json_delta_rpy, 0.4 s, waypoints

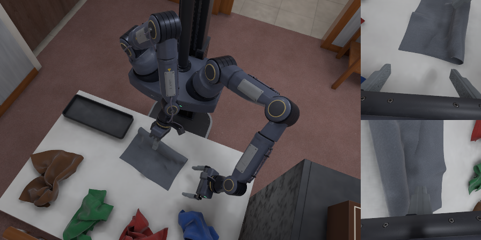R 415 43 863, 55 -9 -83, 82 -14 55, 0. L 500 244 856, 0 -71 -71, -100 0 0, 110. Base. Camera 798 261 1940, -45 -13 -88, -36 93 5

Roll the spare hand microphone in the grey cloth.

{"right": {"position": {"x": 1.0, "y": -1.2, "z": -23.0}, "rotation": {"roll": 0.5, "pitch": 3.8, "yaw": -1.3}}, "left": {"position": {"x": -0.4, "y": 0.5, "z": 0.1}}, "base": {"forward": -0.1, "left": 0.0, "turn_left": 0.0}}
